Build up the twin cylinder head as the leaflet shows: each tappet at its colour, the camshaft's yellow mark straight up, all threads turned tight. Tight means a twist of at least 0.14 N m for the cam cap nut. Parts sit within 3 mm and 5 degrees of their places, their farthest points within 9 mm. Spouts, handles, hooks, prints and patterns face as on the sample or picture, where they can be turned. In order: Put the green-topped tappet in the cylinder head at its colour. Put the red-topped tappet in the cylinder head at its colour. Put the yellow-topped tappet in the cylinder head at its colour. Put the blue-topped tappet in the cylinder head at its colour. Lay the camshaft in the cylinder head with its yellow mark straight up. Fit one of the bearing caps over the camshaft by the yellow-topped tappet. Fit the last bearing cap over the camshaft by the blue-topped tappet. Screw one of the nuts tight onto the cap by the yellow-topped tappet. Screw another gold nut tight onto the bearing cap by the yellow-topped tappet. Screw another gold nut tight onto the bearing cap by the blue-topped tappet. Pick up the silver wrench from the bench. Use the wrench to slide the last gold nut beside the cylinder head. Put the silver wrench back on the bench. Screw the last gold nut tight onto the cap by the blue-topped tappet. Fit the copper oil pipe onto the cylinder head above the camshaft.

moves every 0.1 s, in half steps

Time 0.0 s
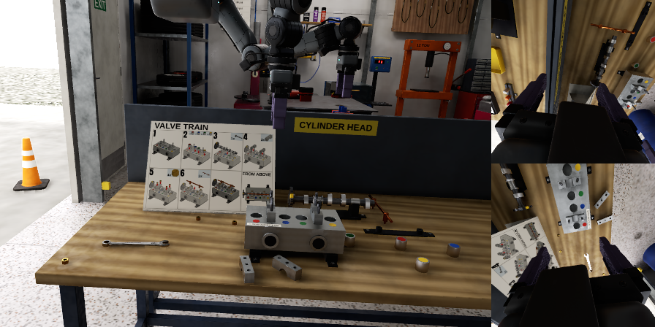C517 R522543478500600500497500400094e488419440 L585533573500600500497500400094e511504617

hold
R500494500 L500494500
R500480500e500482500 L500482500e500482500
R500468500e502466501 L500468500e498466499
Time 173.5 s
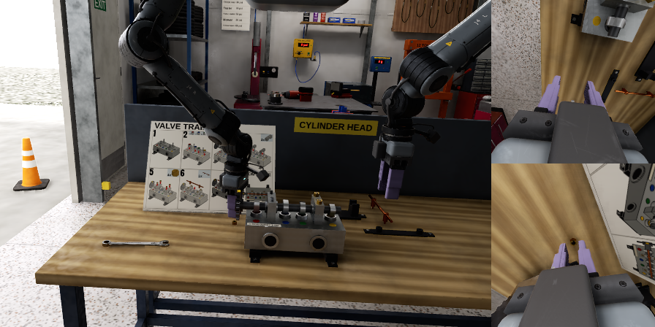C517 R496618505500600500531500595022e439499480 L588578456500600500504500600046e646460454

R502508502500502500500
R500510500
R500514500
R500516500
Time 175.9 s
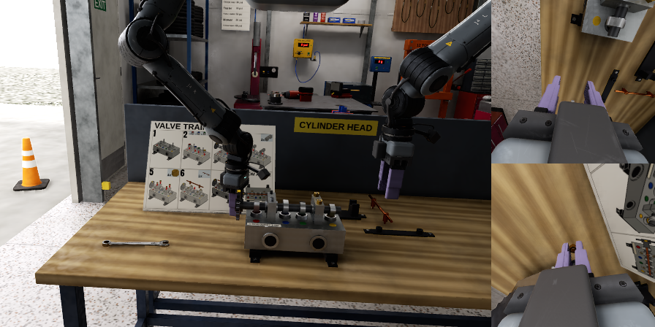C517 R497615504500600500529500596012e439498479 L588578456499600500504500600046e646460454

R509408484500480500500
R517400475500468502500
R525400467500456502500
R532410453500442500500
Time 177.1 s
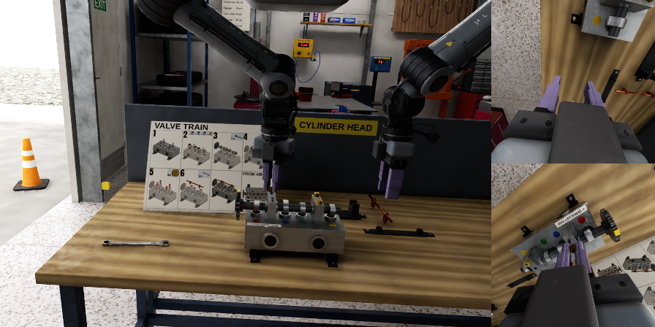C517 R520584470500600500406500534012e460475448 L588578456500600500504500600046e646460454

R508514488500482500500
R502508498
R500502500
hold
hold
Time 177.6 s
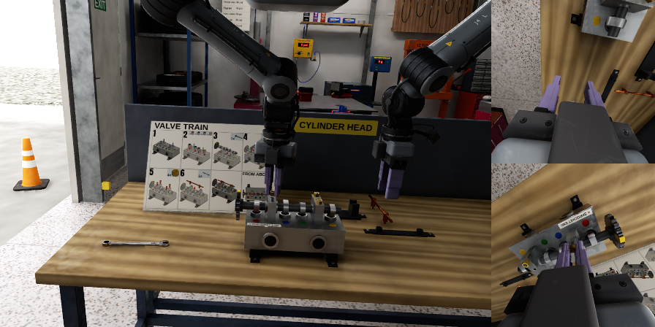C517 R521586469500600500404500529012e462475447 L588578456500600500504500600046e646460454

hold
R500502500
hold
R500504502
R500508502
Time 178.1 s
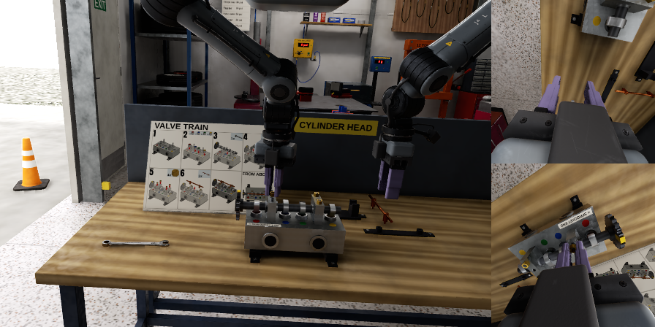C517 R521587469500600500404500529012e462475448 L588578456500600500504500600046e646460454

R500512500
R500512500
R500510500
R500506500
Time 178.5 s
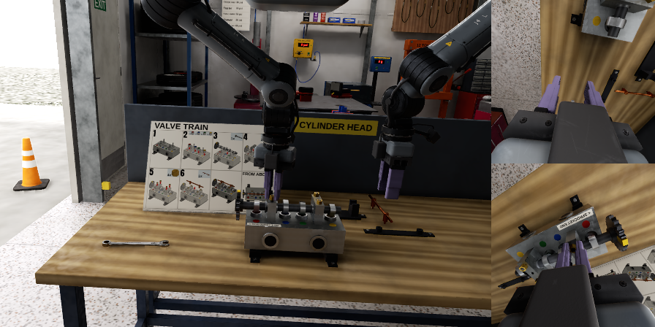C517 R521589469500600500404500529012e463476448 L587578456500600500504500600046e646460454

R500504500
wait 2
R500504500502546500500
R500504500502590500500
R500504500500606500500
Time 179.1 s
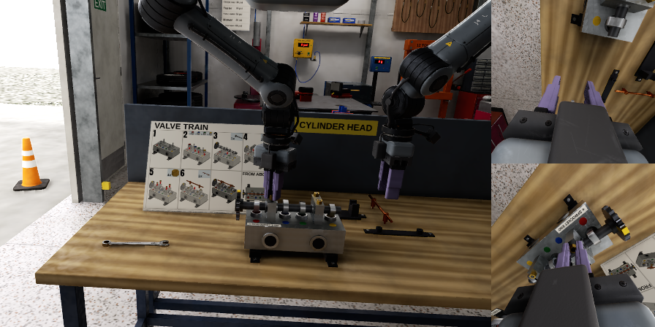C517 R521589469500600501419499559012e459479451 L588578456499600500504500600046e646460454

R500504500500608500500
R500504500500608500500
R500504500500608500500
R500504500500608500500
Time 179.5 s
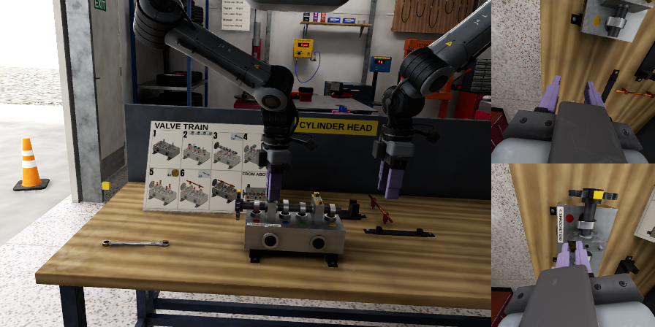C517 R521589469500600501488499599012e453487458 L588578456499600500504500600046e646460454

R500504500500608500500
R500504500500608500500
R500504500500608500500e484538549
R500502500500608500500
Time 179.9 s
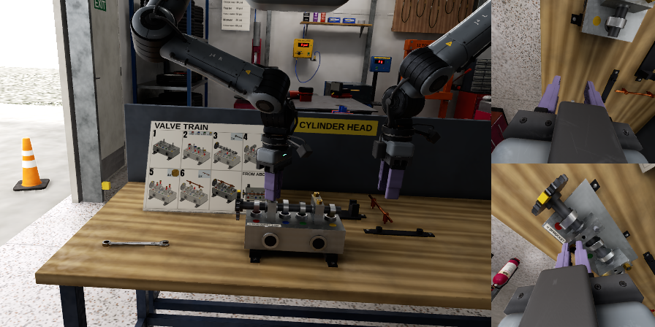C517 R521589469500600500564500577012e449495468 L588578456499600500504500600046e646460454

R500502500500608500500
R500502502500608500500
R500502502500606500500
R500502502502606500500
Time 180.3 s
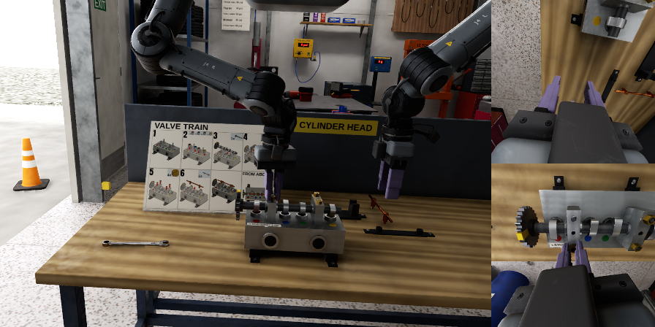C517 R521589469500600500600500507012e447501478 L588578456499600500504500600046e646460454

R500502502502608500500
R500502502502608500500
R502502502500608500500
R502502500500608500500
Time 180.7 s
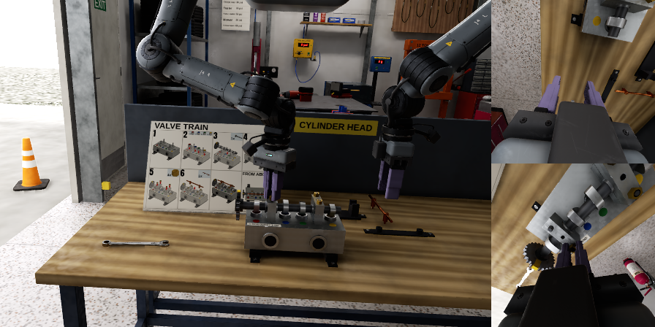C517 R520589469500600500573500432012e448507490 L588578456499600500504500600046e646460454

R502502500502608500500
R502502500502608500500
R502502500500608500500
R502502500500608500500
